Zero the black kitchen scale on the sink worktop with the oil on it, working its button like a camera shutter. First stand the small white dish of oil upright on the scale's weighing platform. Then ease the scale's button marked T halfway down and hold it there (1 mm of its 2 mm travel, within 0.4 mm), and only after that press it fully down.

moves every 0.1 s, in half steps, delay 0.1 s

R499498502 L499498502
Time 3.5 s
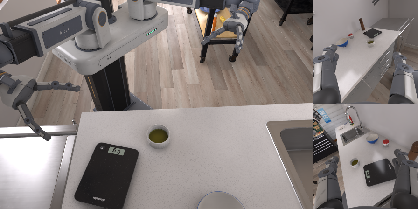C551 R436612336589537473463524410126t500425646i512574647m488574647e390594376 L560624426441531425431529566126t500575645i512426647m488426647e574606482

L492504494502498501500
L479512483504494502500
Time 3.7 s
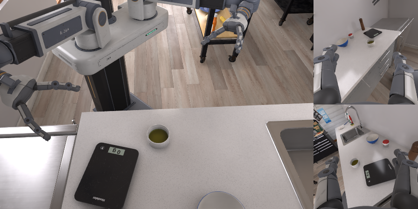C551 R436612336589537473463524410126t500425646i512574647m488574647e390594376 L560625425442531425430529566126t500575645i512426647m488426647e573606482

L462522465506488502500
L448532453509484504500
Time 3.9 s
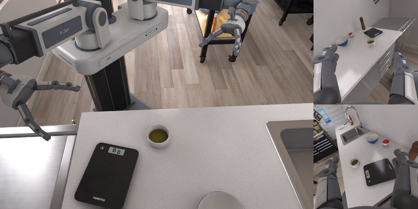C551 R436612336589537473463524410126t500425646i512574647m488574647e390594376 L556627422444532423428527564126t500575645i512426647m488426647e568608480

L440540445511480505500
L436544439511478505500
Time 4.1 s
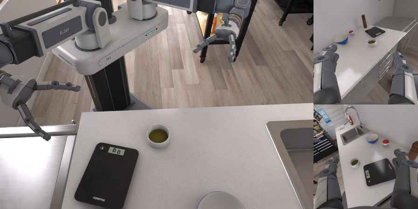C551 R436612336589537473463524410126t500425646i512574647m488574647e390594376 L550632416449534421423523559126t500575645i512426647m488426647e560610477

L433544436512478503500
L431544435514478503500
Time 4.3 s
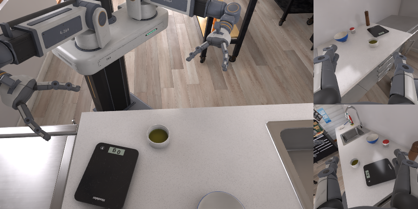C551 R436612336589537473463524410126t500425646i512574647m488574647e390594376 L543637409455537419418519554126t500575645i512426647m488426647e551613473

L435544432513478505500
L438544429513478505500
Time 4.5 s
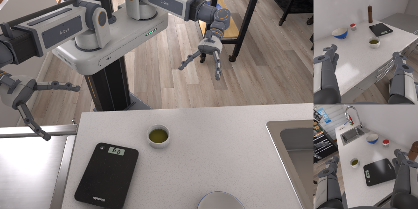C551 R436612336589537473463524410126t500425646i512574647m488574647e390594376 L536642402461540417414515548126t500575645i512426647m488426647e542615469

L440544426513478505500
L437544427513478505500
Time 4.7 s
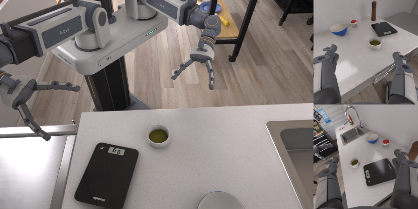C551 R436612336589537473463524410126t500425646i512574647m488574647e390594376 L530647394466544417410511542126t500575645i512426647m488426647e534617463

L434544430513478505500
L429544436512478503500
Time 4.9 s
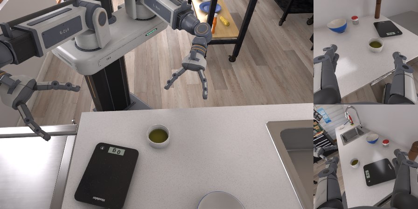C551 R436612336589537473463524410126t500425646i512574647m488574647e390594376 L523652386472547417407507535126t500575645i512426647m488426647e526620458

L428544444512478503500
L429540451511480505500
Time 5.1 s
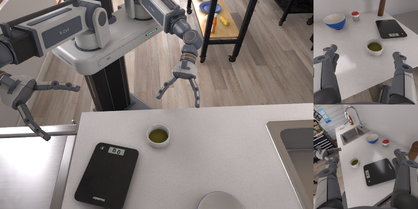C551 R436612336589537473463524410126t500425646i512574647m488574647e390594376 L515657380478551417404505528126t500575645i512426647m488426647e518622453

L438536455511482505500
L449530460509484504500
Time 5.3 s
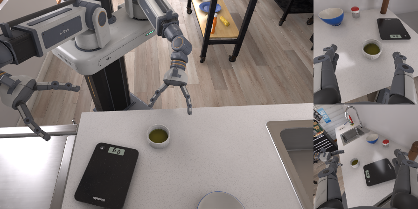C551 R436612336589537473463524410126t500425646i512574647m488574647e390594376 L509661375483554418402502522126t500575645i512426647m488426647e510624448

L460524466507488503500
L471518475506490502500
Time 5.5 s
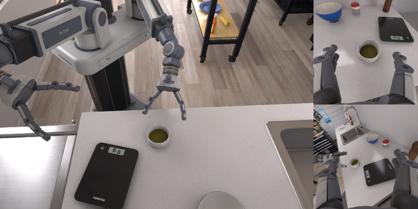C551 R436612336589537473463524410126t500425646i512574647m488574647e390594376 L504664371486556418401501517126t500575645i512426647m488426647e506625444

L482510486
hold
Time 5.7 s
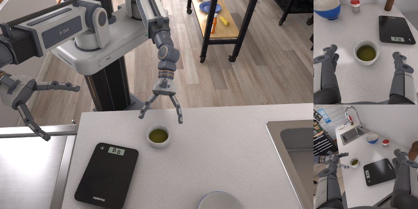C551 R436612336589537473463524410126t500425646i512574647m488574647e390594376 L502666369488557419401500514126t500575645i512426647m488426647e503626442

hold
hold
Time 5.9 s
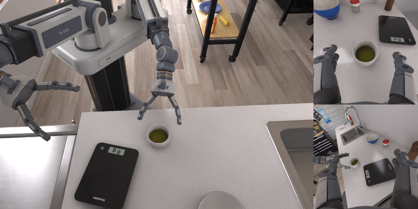C551 R436612336589537473463524410126t500425646i512574647m488574647e390594376 L502666369488557419401500515126t500575645i512426647m488426647e503626442

L502498501
hold
L503496503
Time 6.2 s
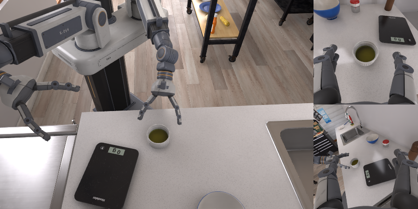C551 R436612336589537473463524410126t500425646i512574647m488574647e390594376 L502666369488557419401500515126t500575645i512426647m488426647e503626442

hold
hold
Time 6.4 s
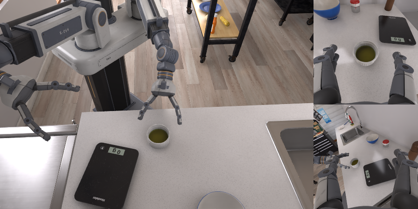C551 R436612336589537473463524410126t500425646i512574647m488574647e390594376 L502666369488557419401500515126t500575645i512426647m488426647e503626442

hold
L499512493t500495500i500505500m500505500
L497526486t500488500i500512500m500512500
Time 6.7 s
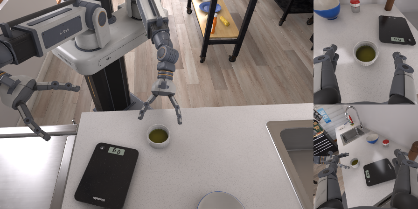C551 R436612336589537473463524410126t500425646i512574647m488574647e390594376 L502666369488557419401500515126t500575645i512426647m488426647e503626442

L495538481t500488500i500512500m500512500
L494542478t500497501i500502501m500502501
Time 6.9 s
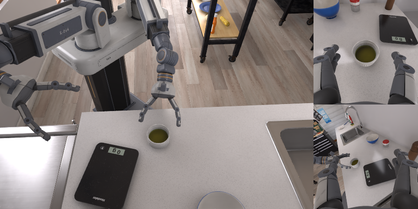C551 R436612336589537473463524410126t500425646i512574647m488574647e390594376 L502670367488557419401500515115t500567646i512435647m488435647e503630439

L494540478t500489502i500508502m500508502
L494534482t500500499i500502499m500502499
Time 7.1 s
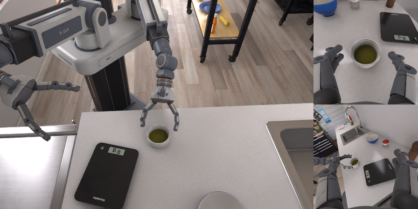C551 R436612336589537473463524410126t500425646i512574647m488574647e390594376 L501675364488557419401500515111t500565646i512436647m488436647e503634437

L496526488i500501499m500501499
L499518493t500501499i500499499m500499499
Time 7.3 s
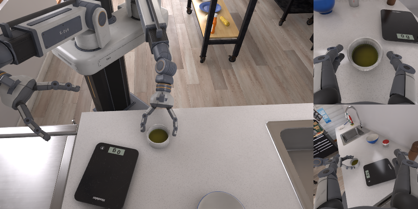C551 R436612336589537473463524410126t500425646i512574647m488574647e390594376 L500678362488557419401500515102t500560647i512441648m488441648e502636435

L499508497t500485501i500510501m500510501
L500500500t500496501i500503500m500503500
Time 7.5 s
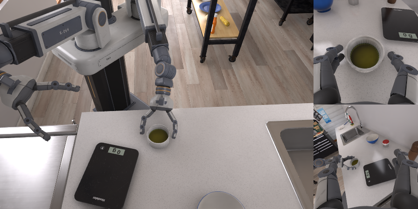C551 R436612336589537473463524410126t500425646i512574647m488574647e390594376 L500680361488557419401500515105t500562646i512439647m488439647e502637434

Lt500503499i500498499m500498499
hold
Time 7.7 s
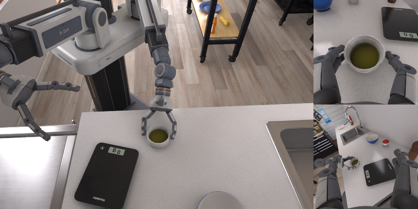C551 R436612336589537473463524410126t500425646i512574647m488574647e390594376 L500680361488557419401500515093t500555647i512445648m488445648e502637434

hold
hold
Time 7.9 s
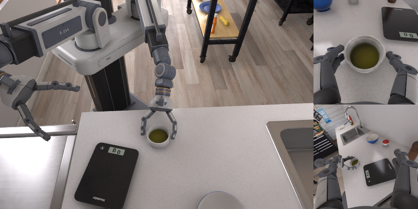C551 R436612336589537473463524410126t500425646i512574647m488574647e390594376 L500680361488557419401500515103t500561646i512440647m488440647e502637434

hold
hold
L499496502
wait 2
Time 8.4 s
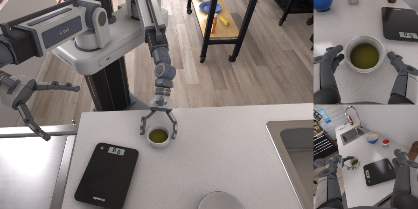C551 R436612336589537473463524410126t500425646i512574647m488574647e390594376 L500680361488557419401500515105t500562645i512440646m488440646e502637434

L501498503
Lt500490500i500509500m500509500
Lt500486500i500513500m500513500
Li500513500m500513500
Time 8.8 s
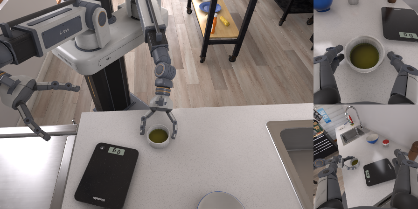C551 R436612336589537473463524410126t500425646i512574647m488574647e390594376 L500680361488557419401500515096t500557645i512444646m488444646e502637434

Li500513500m500513500
Lt500505500i500501500m500501500
